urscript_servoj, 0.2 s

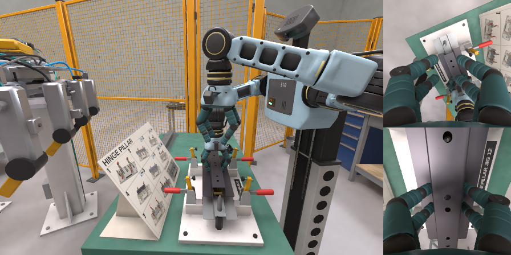R joints 78 -12 -88 62 -102 88 83, 442 135 128, -1 1 -100, -99 17 1, 37, tips 18 -26 130, 19 27 131, -19 27 131, -19 -26 130. L joints 104 61 -85 93 -82 106 3, 485 323 328, 0 -1 -100, 86 -52 0, 26, tips 19 22 131, 19 -21 131, -19 -21 131, -19 21 131. Torso joints 750. Base. Camera 601 752 487, -10 -95 -29, -99 11 -2
servoj([1.3605, -0.2027, -1.5317, 1.0806, -1.7796, 1.5344, 1.4511]) # right
rq_move(172) # right
set_thumb([0.018, -0.026, 0.130]) # right
set_index([0.019, 0.027, 0.131]) # right
set_middle([-0.019, 0.027, 0.131]) # right
set_ring([-0.019, -0.026, 0.130]) # right
servoj([1.8205, 1.0576, -1.4885, 1.6271, -1.4259, 1.8558, 0.0518]) # left
rq_move(195) # left
set_thumb([0.019, 0.022, 0.131]) # left
set_index([0.019, -0.021, 0.131]) # left
set_middle([-0.019, -0.021, 0.131]) # left
set_ring([-0.019, 0.021, 0.131]) # left
set_torso([0.750])
set_base([0.000, 0.000, 0.0000])

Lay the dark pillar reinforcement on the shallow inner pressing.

servoj([1.3521, -0.2037, -1.5381, 1.0776, -1.7849, 1.5258, 1.4502]) # right
rq_move(206) # right
set_thumb([0.018, 0.006, 0.116]) # right
set_index([0.019, -0.019, 0.103]) # right
set_middle([-0.019, -0.019, 0.103]) # right
set_ring([-0.019, 0.019, 0.104]) # right
servoj([1.8206, 1.0586, -1.4884, 1.6292, -1.4257, 1.8556, 0.0529]) # left
rq_move(194) # left
set_base([0.000, 0.000, 0.0001])
